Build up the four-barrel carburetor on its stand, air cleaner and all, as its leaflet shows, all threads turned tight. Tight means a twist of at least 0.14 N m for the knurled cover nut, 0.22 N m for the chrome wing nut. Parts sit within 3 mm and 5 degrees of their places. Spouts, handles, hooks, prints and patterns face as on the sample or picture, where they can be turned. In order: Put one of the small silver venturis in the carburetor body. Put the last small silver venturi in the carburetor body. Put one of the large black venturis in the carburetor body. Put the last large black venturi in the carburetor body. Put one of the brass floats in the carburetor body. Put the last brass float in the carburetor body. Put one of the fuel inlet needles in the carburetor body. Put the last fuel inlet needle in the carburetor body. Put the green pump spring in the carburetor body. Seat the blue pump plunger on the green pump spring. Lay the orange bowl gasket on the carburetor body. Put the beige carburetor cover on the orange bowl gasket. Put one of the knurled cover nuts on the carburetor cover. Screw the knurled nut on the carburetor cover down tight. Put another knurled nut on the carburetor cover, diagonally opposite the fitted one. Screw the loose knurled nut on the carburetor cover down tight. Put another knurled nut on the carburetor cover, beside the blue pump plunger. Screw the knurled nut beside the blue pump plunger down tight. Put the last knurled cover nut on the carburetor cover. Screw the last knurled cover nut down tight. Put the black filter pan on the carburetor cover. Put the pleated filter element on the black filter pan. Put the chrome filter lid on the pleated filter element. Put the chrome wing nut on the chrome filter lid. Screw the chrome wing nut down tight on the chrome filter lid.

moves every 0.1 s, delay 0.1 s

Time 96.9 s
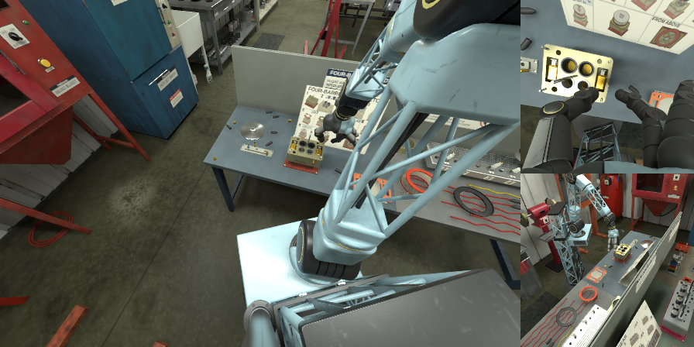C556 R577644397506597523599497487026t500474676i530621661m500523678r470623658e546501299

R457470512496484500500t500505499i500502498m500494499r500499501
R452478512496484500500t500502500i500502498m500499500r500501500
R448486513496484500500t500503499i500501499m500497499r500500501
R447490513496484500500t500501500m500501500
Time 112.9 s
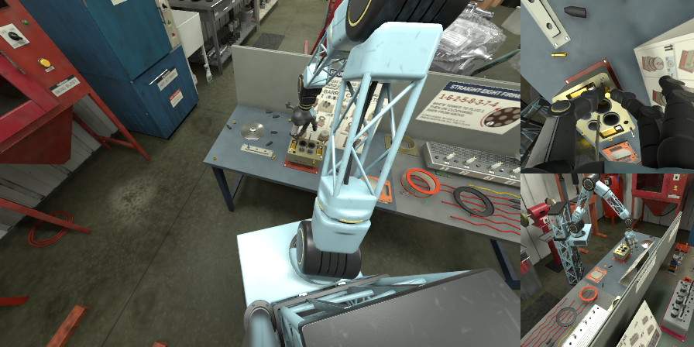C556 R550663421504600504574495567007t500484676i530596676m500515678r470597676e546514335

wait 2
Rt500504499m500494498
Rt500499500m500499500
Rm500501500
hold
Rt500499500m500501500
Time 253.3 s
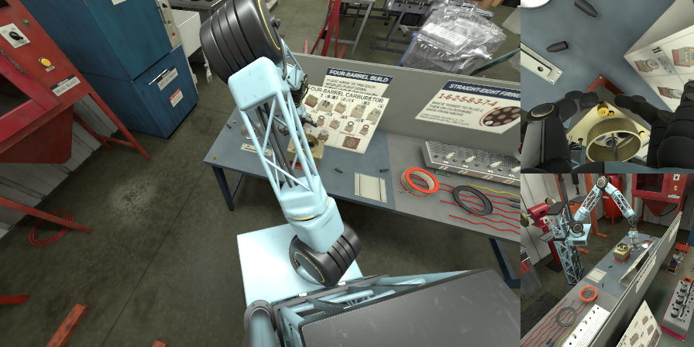C556 R542667431512599504592488538024t500475658i530625657m500522660r470624657e490533343

R507500470e503487483
R520500475e509489492
R525498490m500491497
R521497512
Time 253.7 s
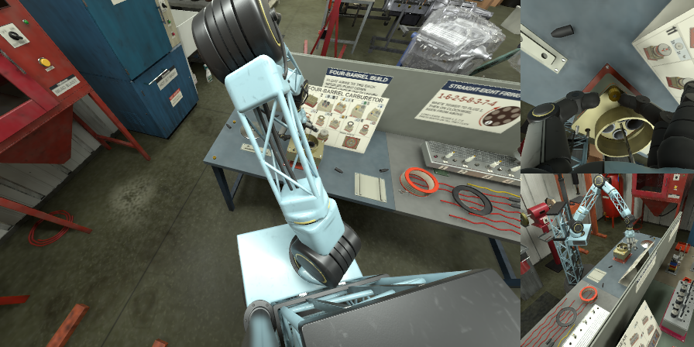C556 R543667422512599505592487538026t500476657i530625657m500526661r470624657e491528338

R509498528m500499500
R493499530
R480501530
R478505510t500508498
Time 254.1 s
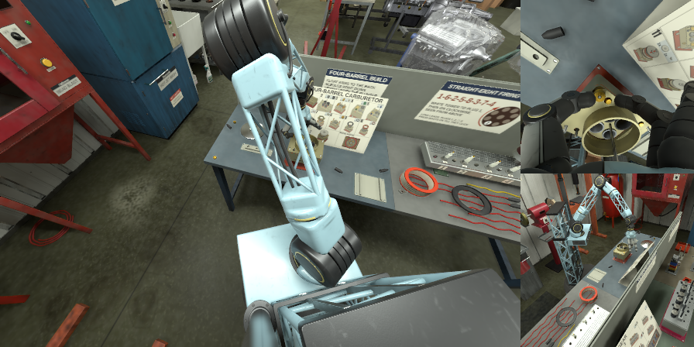C556 R547666429511599505592488538029t500469659i530625657m500522660r470624657e493531344

R479503487t500504499
R491501473t500501500
R507500470
R520500475e509490492
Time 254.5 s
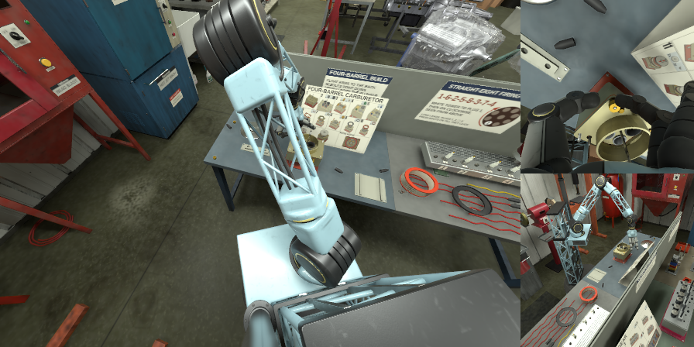C556 R540667428512599506592487538026t500476658i530625657m500525661r470624657e489531340

R524498490m500491497
R520497512
R510498528m500499500
R494500529
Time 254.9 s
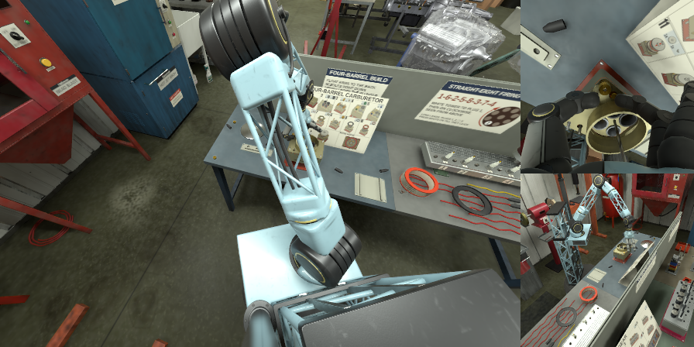C556 R548667423511599505592488537024t500475658i530625657m500522660r470624657e493529340

R481501527
R478504513t500508497
R478502497
R485501491t500501500
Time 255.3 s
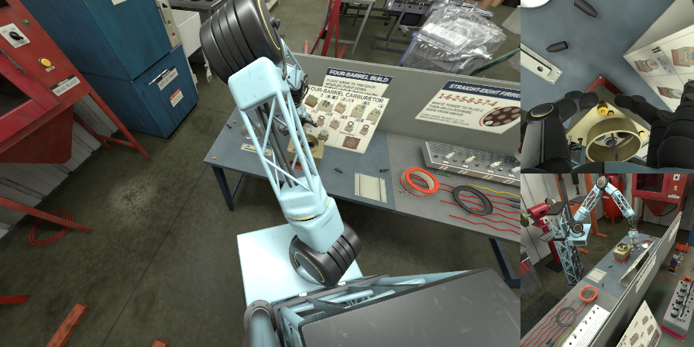C556 R541667432512599504592487538023t500475658i530625657m500522660r470624657e489533343

R495501494
R504500493
R510499484
R511499481e504492491
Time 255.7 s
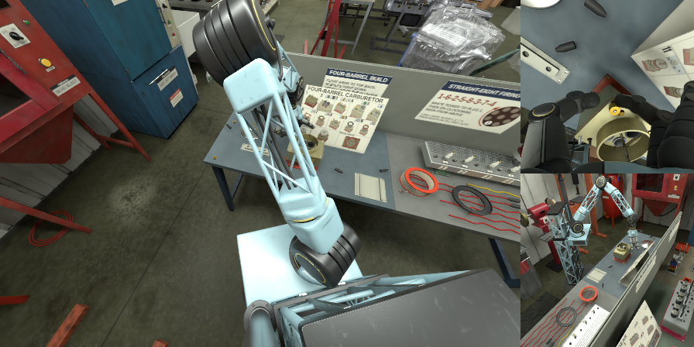C556 R539668429512599505592487537022t500476658i530625657m500522660r470624657e489532341

R507500486
R500501494m500495498
Rm500494498
Rm500493497
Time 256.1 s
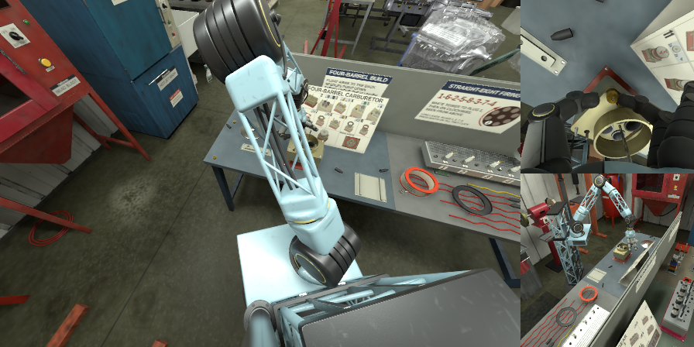C556 R543667424512599505592487537028t500476658i530625657m500527662r470624657e490529339

R503500500m500492497
R510499502m500491496
R509499509
R497499520
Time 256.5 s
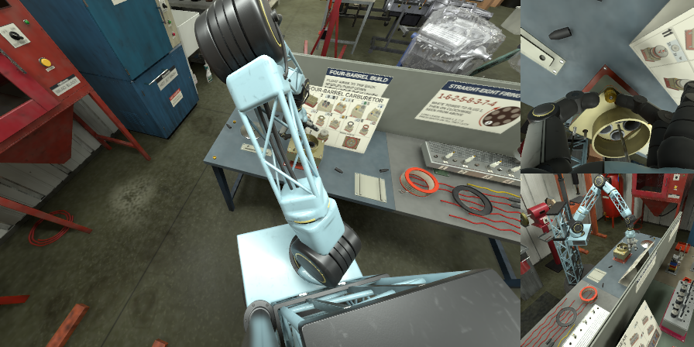C556 R544667425512599505592487537023t500476658i530625657m500522660r470624657e491530340

R485501520m500502501
R480502509m500503502
R485501498
R495500496m500502501
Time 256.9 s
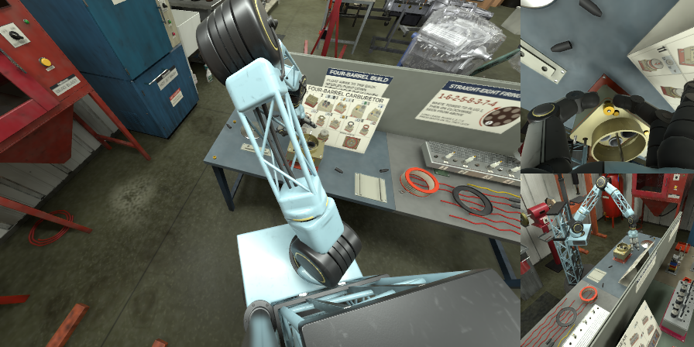C556 R541667431512599504592487537021t500476658i530625657m500520659r470624657e489533343

R504500493
R510500484
R510499481
R507500486
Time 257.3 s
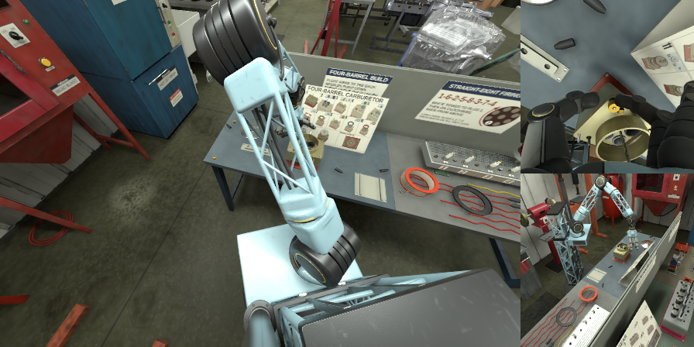C556 R540667428512599505592487538024t500476658i530625657m500523661r470624657e489531340

hold
R498501498m500494498
Rm500493498
R503500499m500492497
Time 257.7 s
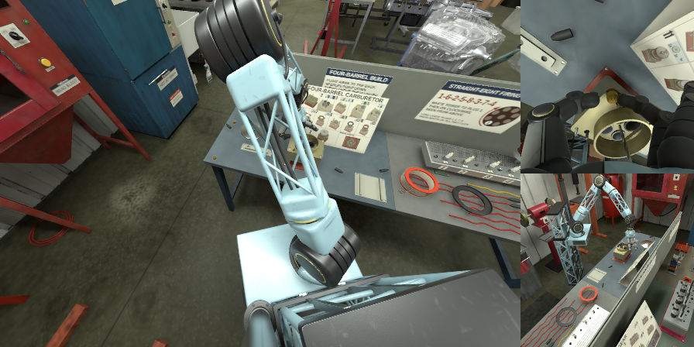C556 R542667425512599505592487537028t500476658i530625657m500527662r470624657e490529339

R511499501m500491497
R509499508
R497499520e494511512
R484501521m500501501
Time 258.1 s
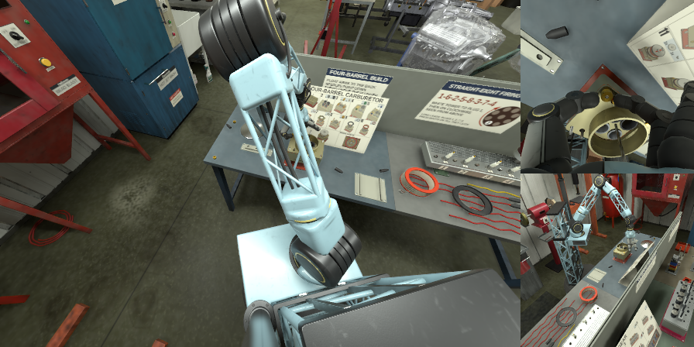C556 R545667427511599505592488537020t500475658i530625657m500519659r470624657e491531342

R480503509m500503501
R486502498m500504501
R495500496
R504500494
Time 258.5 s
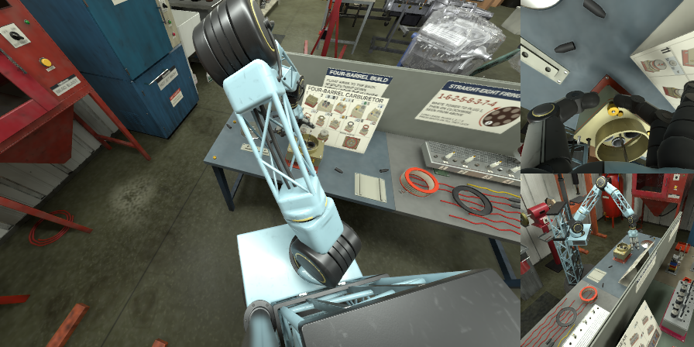C556 R539667430512599505592487538022t500476658i530625657m500521660r470624657e488533342

R510500484
R510499480
R506499486
R501501493m500494499
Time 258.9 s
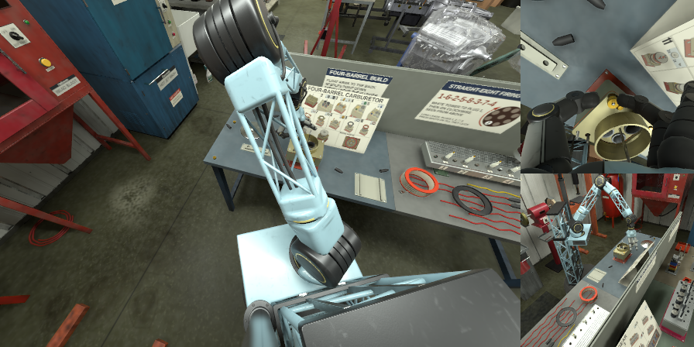C556 R542667426512599505592487538028t500476658i530625657m500527661r470624657e490530340

Rm500493498
Rm500492498
R503500500m500491498
R511499501m500491497
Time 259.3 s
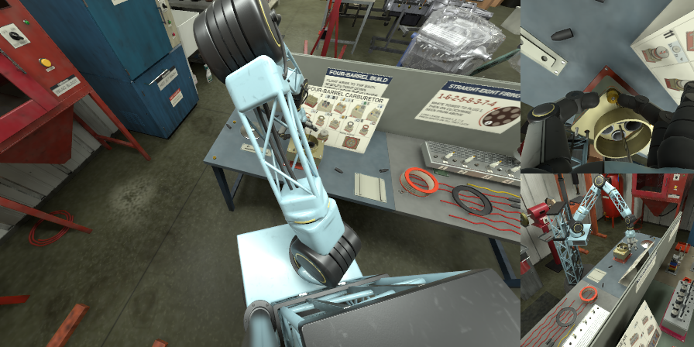C556 R542667425512599505592487537028t500475658i530625657m500527661r470624657e490529339

R509499508m500491497
R497499519
R484501521m500501501
R480503509m500504502
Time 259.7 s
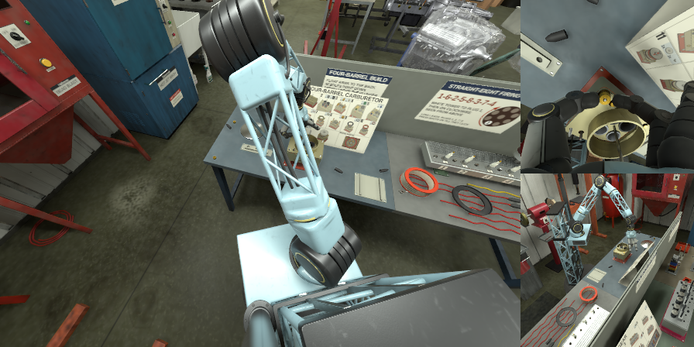C556 R543667430511599505592488538018t500475658i530625657m500517659r470624657e490532343

R486501498
R495500496
R504500494m500502500
R510500484e503493493
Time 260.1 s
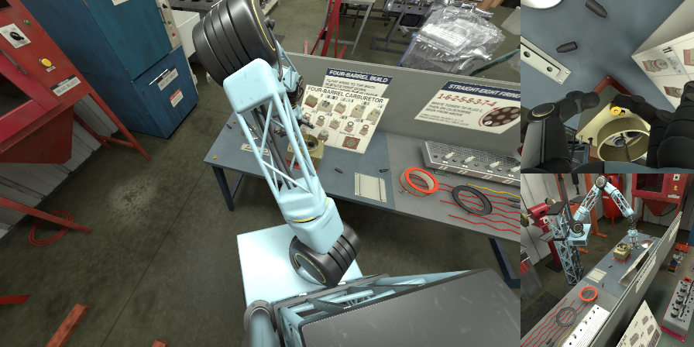C556 R539667430512599505592487537022t500476658i530625657m500521660r470624657e488532342

R510499480
R506500485
Rm500494498
Rm500492497
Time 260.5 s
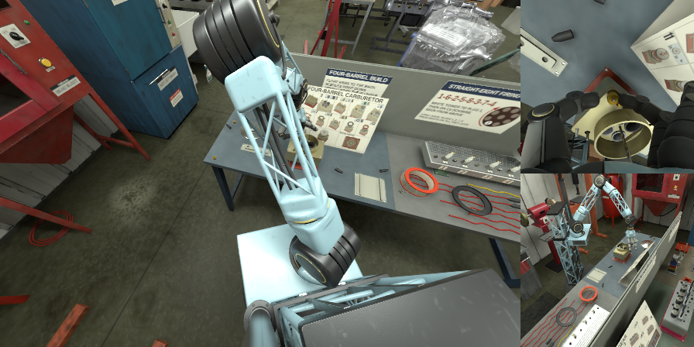C556 R542667425512599505592487538029t500476658i530625657m500528662r470624657e490530340

Rm500491497
R503499500m500490497
R511498502m500490496
R509499509m500490496
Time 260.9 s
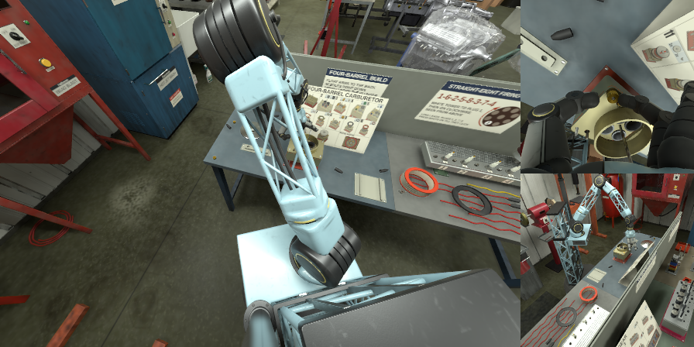C556 R543667424512599505592487538027t500475658i530625657m500526662r470624657e490530340

R497500520m500494497
R484501520m500502501
R479502508m500504502
R485501498m500505502
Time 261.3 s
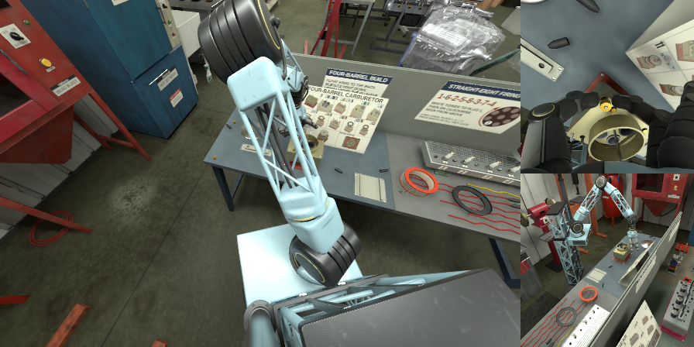C556 R542667430512599504592488538018t500476658i530625657m500517658r470624657e490532343

R495500497
R504500494
R510500483
R510499480
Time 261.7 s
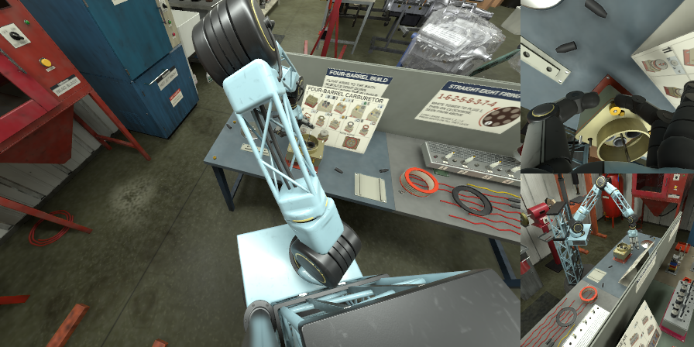C556 R539668429512599505592487537022t500476658i530625657m500522660r470624657e488532341

R507500484
hold
Rm500494498
Rm500492498
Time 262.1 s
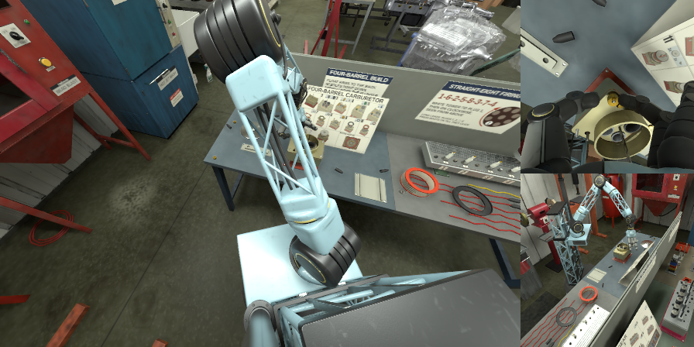C556 R542667425512599505592487538029t500476658i530625657m500528662r470624657e490529340

R503501500
R512499501m500490497
R510499508m500491497e502506508
R498500520
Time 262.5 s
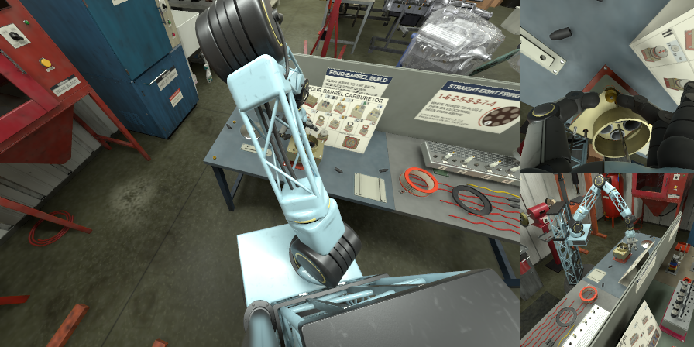C556 R544667425512599505592487538024t500475658i530625657m500523660r470624657e491529340

R484501520m500501501
R479502509m500504501
R485501498
hold
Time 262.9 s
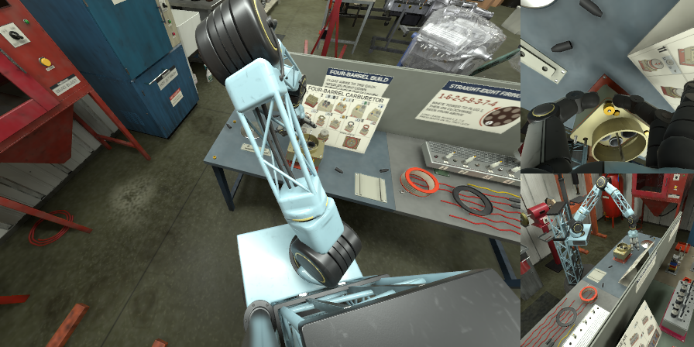C556 R539667430512599504592487538021t500476658i530625657m500520660r470624657e488533342

R504500494
R510500484
R510499480
R507500484
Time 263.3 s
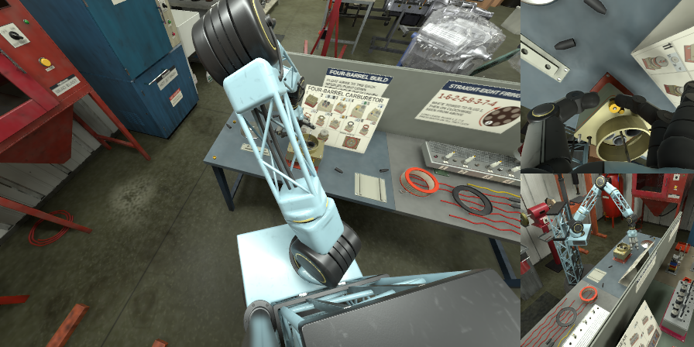C556 R540667428511599506592487538024t500476658i530625657m500523661r470624657e490530339

hold
R508501486m500497499
R509501486
R508500492
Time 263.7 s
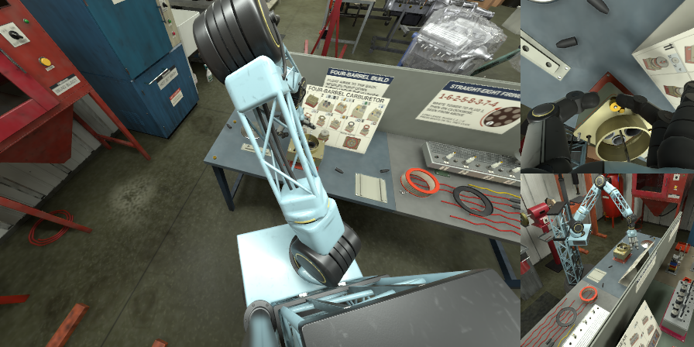C556 R540667427511599506591487540024t500476658i530625657m500523660r470624657e490530339

R506499501m500497499
R505499506
R502499505
R499500503m500501500
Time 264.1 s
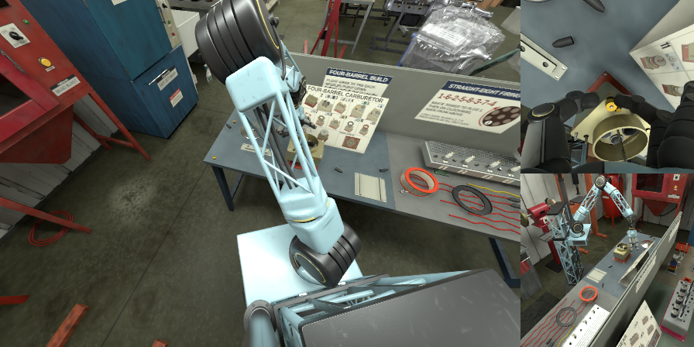C556 R541667429512599505591487538022t500475658i530625657m500521660r470624657e490531342

hold
R500499500
hold
R500500500m500501500
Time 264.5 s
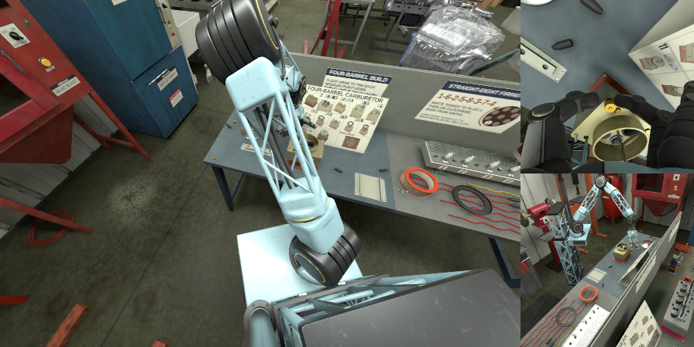C556 R541667430512599505592487537022t500475658i530625657m500521660r470624657e490532342

R501500501
hold
hold
hold
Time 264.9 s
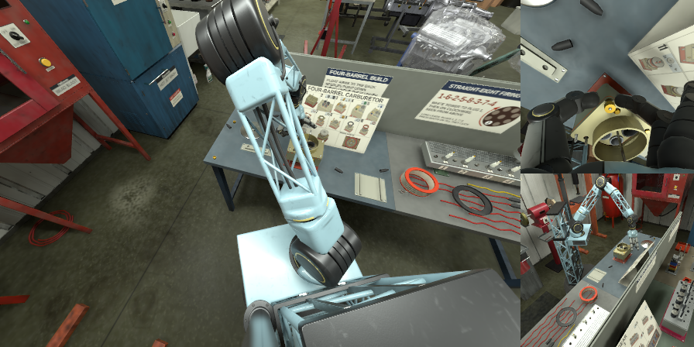C556 R541667430512599505592487537023t500476658i530625657m500522660r470624657e490532342

R500492500
R499484500
R493474499e497491485
R484471497500499501500t500498499m500502500e495489480
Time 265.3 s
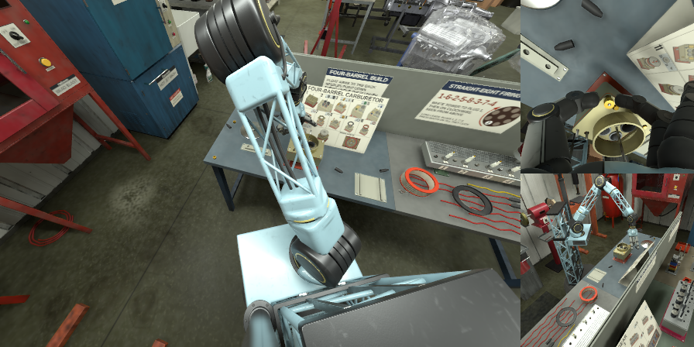C556 R540661430512599505592487537023t500476658i530625657m500522660r470624657e489529339

R468475494499498501500
R455485490499497501500t500498500m500502500
R446498489
R444506489499497501500
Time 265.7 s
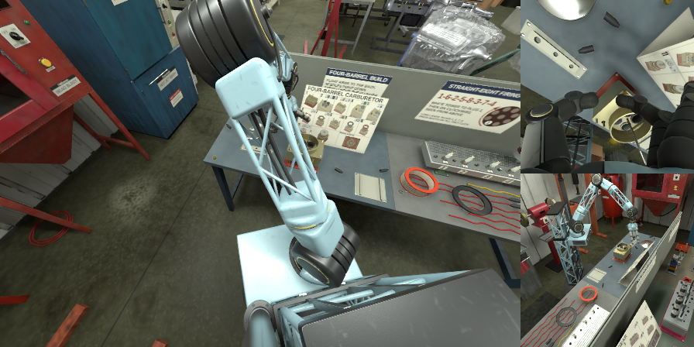C556 R527654427510599505591489540027t500474658i530625657m500524660r470624657e487526331

R445511489499497501500
R445513490499497501500e478507487
R445514489499498501500e476509487
R445514489499497501500e478509488
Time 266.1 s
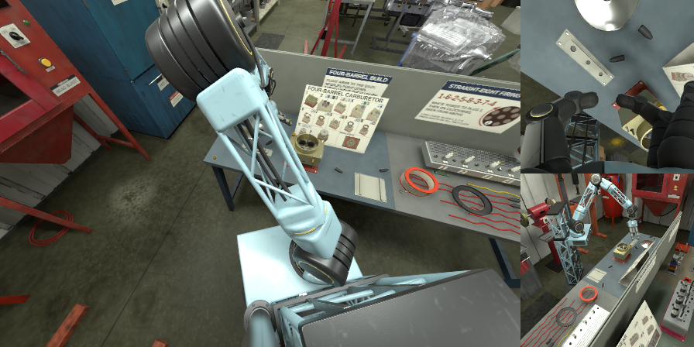C556 R504658423509599504589490544027t500474658i530625657m500524660r470624657e478528325

R446514489500497502500e481508489
R446513489500497502500
R446514490
R446514490499498501500
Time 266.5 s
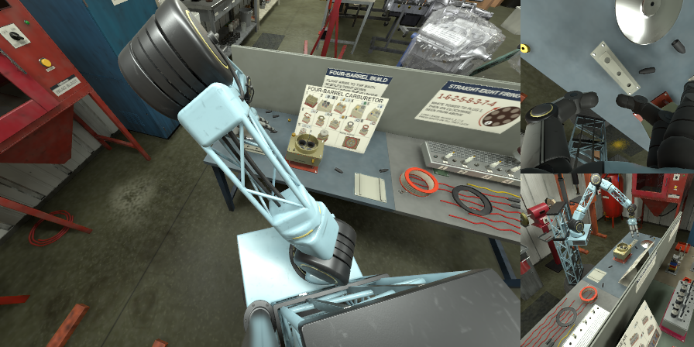C556 R482664419508600504588491547027t500474658i530625657m500524660r470624657e469531320

R446514489499497501500
R446513489499497502500
R446514489500497502500e480515491
R447515490500497502500e479517491
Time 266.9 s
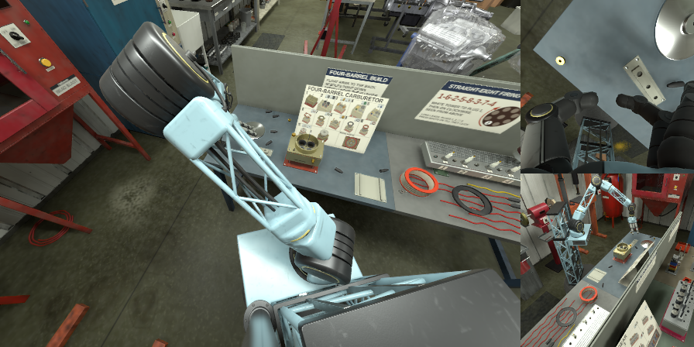C556 R459670415506600503586493550027t500474658i530625657m500524660r470624657e462536316

R449516490500497501500
R453516491499498501500
R462516493499498501500
R471516494
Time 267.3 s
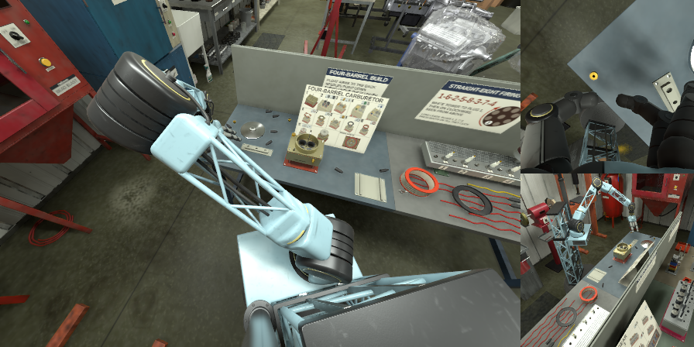C556 R439676411506600503585494553027t500474658i530625657m500524660r470624657e453544313

R484513497
R494509499
R499505500
hold
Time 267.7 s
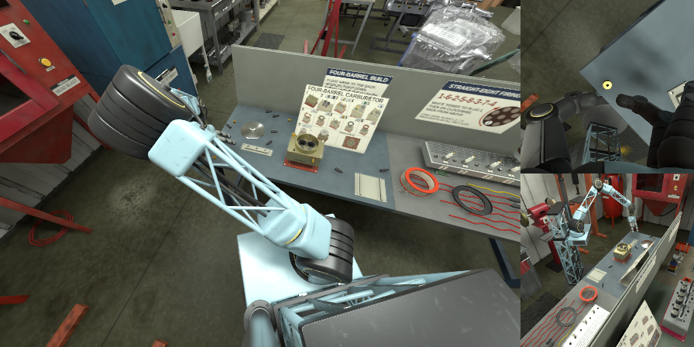C556 R433681410505600502584494554027t500474658i530625657m500524660r470624657e449548314

hold
hold
R501504501
R502510501
R502519502
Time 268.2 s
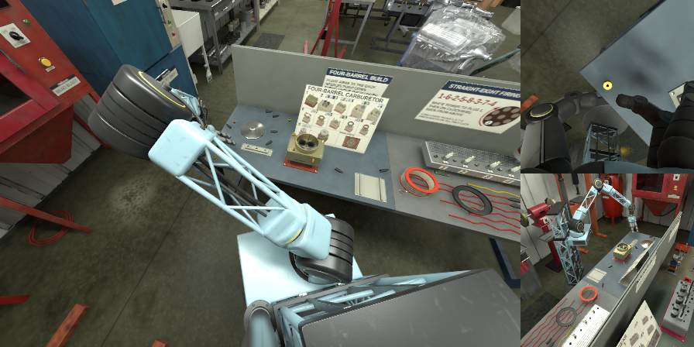C556 R433682410505600503584494554027t500474658i530625657m500524660r470624657e449548314

R502525502
R501526501e493513507
R501522500e493511505
R500515499e495508503
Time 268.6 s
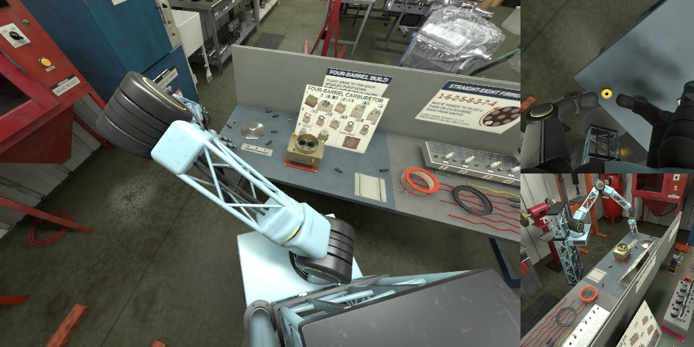C556 R434691410505600502584494554027t500474658i530625657m500524660r470624657e447553317

R500508500e498504502
R500504500e500501501
R500501500
hold
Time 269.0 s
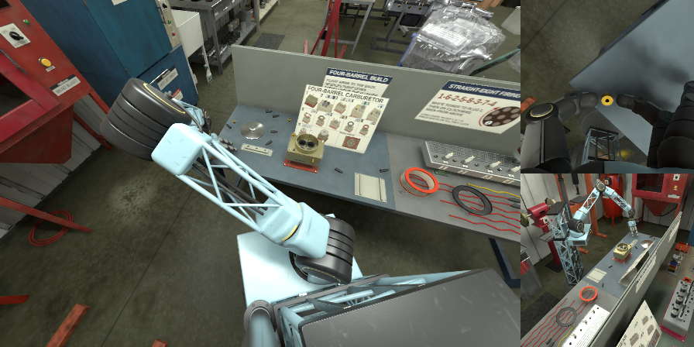C556 R433695410505600502584494554027t500474658i530625657m500524660r470624657e446555318

Rt500503500m500498500
Rt500506500m500495500
hold
Rm500495500
Rt500503500m500495500
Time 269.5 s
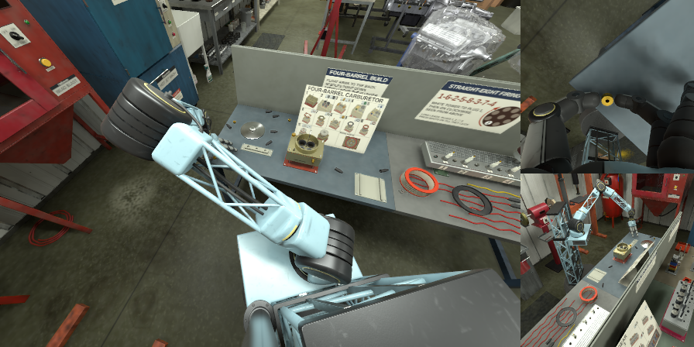C556 R433696410505600503584494554020t500478658i530625657m500521660r470624657e446555319

Rm500495500
Rt500499499m500499499
Rt500500498i500497503m500497498r500497503
Rt500502497i500493506m500494496r500493506
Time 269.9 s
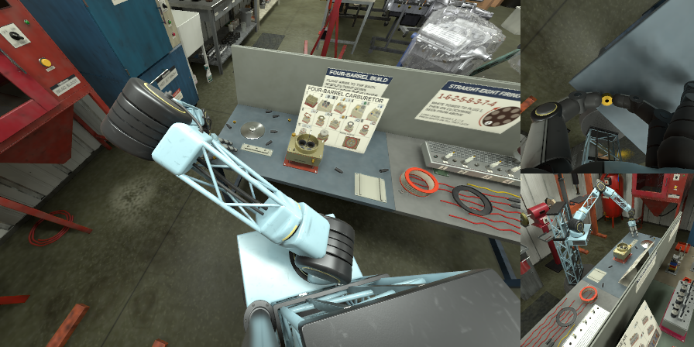C556 R433696410505600503584494554015t500479658i530625657m500518661r470624657e446555319

Rt500503498m500495497
Rt500504499i500492506m500494498r500492506
Ri500492506r500492506
Ri500492506r500492506
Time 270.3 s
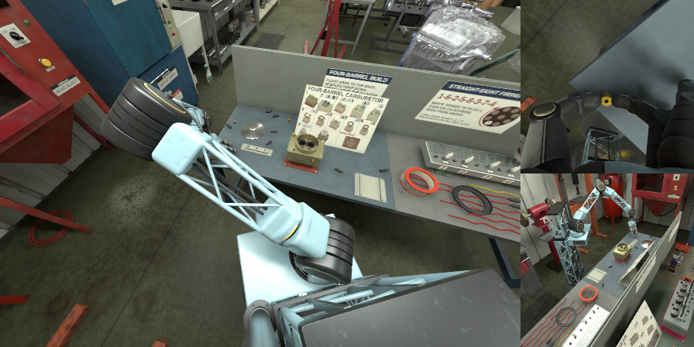C556 R433696410505600503584494554014t500479657i530618663m500517659r470618663e446555319

Rt500504499i500492505r500492505
Ri500492505r500492505
R500499500i500492505m500494497r500492505
R500493500t500504498i500492505r500492505
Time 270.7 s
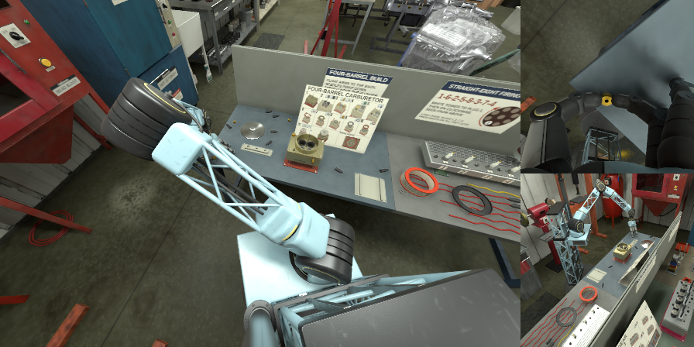C556 R433696410505600503584494554014t500479658i530608669m500517660r470608670e446555319

R501485500500500501500i500492504r500492504
R504473500
R509463499e511479488
R518456497i500496502r500496502
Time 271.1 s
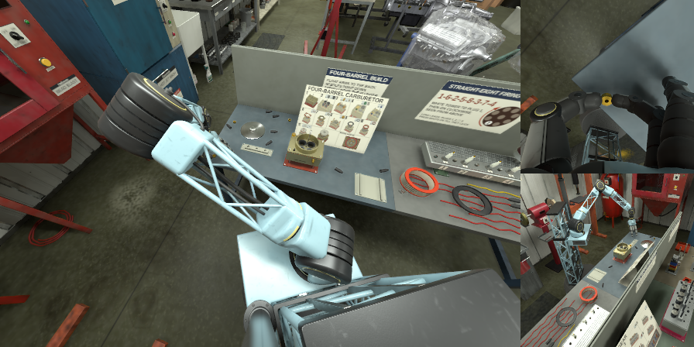C556 R434690410504600503584495554014t500480658i530599674m500517660r470599675e448552317

R528455495
R539457495
R544462494
R547466493500499499500
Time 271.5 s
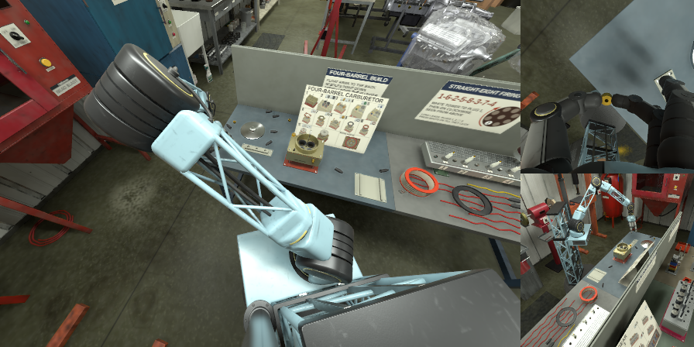C556 R444672409504600503584495554013t500480657i530596676m500517659r470595676e457539311

R549469493e527473489
R549471493e527475489
R550472493e529476491
R551471493e532476491
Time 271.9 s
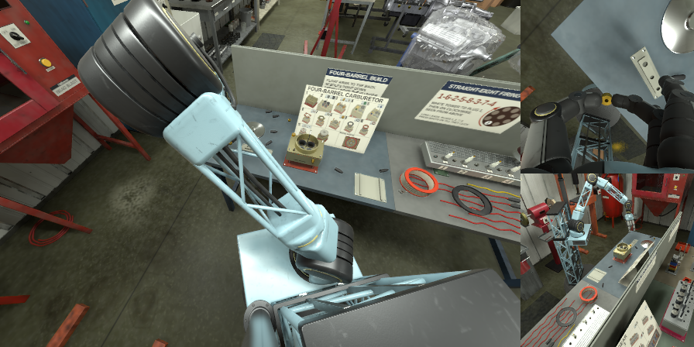C556 R464659406504600504584495555013t500480657i530595676m500517659r470595676e469527307

R551471493e532477490
R550472493e533479490
R551474493e533480491
R553476493e533481491
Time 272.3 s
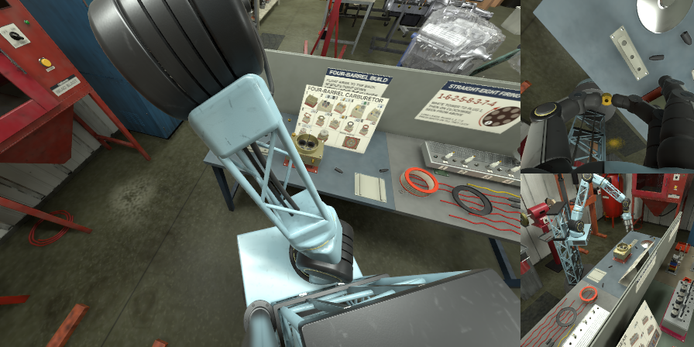C556 R487646402504600503584495555013t500480657i530595676m500517659r470595676e487514301

R554479493e533483492
R554482493e533485493
R555484492e533487493
R556486493500499499500e532488494
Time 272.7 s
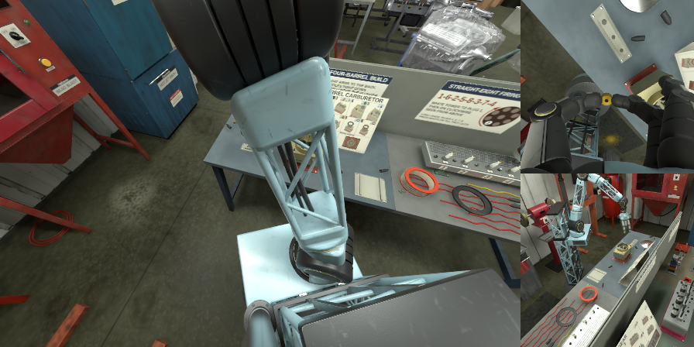C556 R506639399504600503584495554013t500480657i530595676m500517659r470595676e498509299

R557490492e530490496
R557492493
R557494492
R557495492
